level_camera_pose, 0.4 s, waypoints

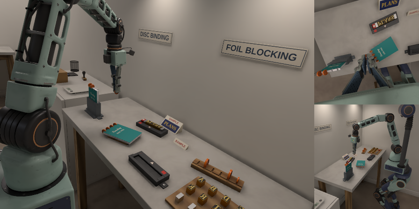R -167 289 890, 6 100 5, 69 -1 -72, 4. Base. Camera 491, 4 37 93, 99 -10 0
R458572473506600505569499428004 B500500500

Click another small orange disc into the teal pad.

R434570490508599506567500426000
